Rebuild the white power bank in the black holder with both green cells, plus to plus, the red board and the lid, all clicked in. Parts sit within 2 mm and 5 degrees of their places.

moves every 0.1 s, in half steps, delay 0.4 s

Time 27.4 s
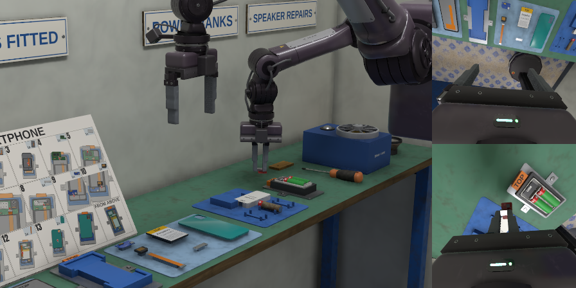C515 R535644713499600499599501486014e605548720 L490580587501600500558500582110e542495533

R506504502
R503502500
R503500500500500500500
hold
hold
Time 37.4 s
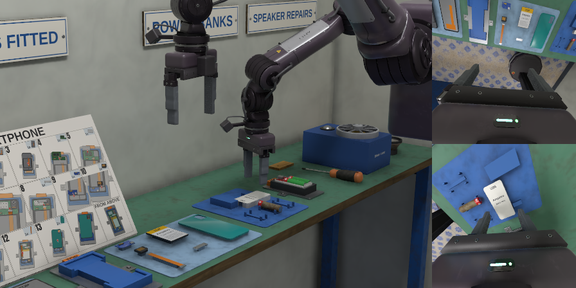C515 R529646692500600500446500584062e592537708 L489580586501600500557500582110e542495533

R503510500
hold
R502500501
hold
hold
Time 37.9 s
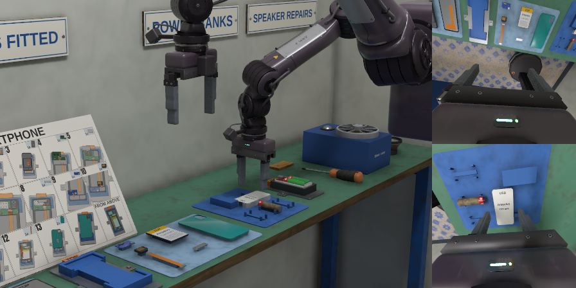C515 R527649689500600500425500566062e590539705 L489580586501600500557500582110e542495533

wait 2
R504508501
R504520501e497528500
R504528501e497538498
R504532501
R503526500
R503518500
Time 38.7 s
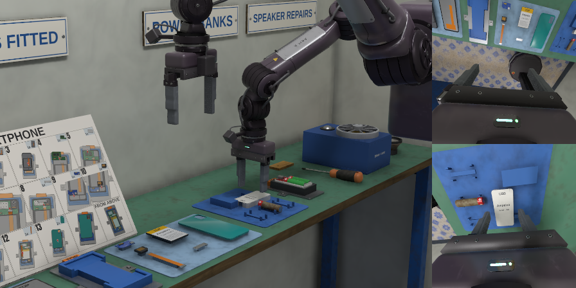C515 R527651690500600500425500567062e589540704 L489580586501600500557500582110e542495533

hold
hold
R502498501500500500476
hold
hold
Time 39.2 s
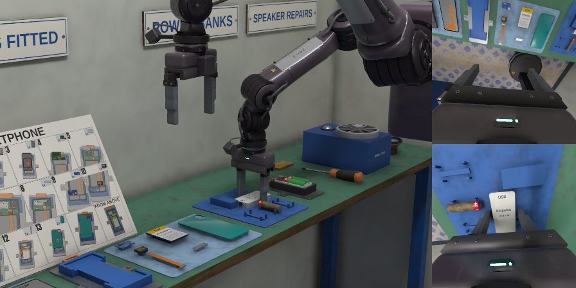C515 R527658690500600500425500567062e589546704 L489580586501600500557500582110e542495533

hold
R504498501
hold
hold
hold
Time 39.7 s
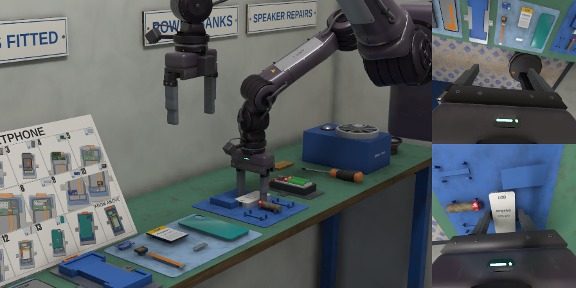C515 R527658690500600500425500567059e588547704 L489580586501600500557500582110e542495533

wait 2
R503482500
R504466501
R508452503499506502500
R517448507500516500500
R535454523500544500500
R556468535502572501500
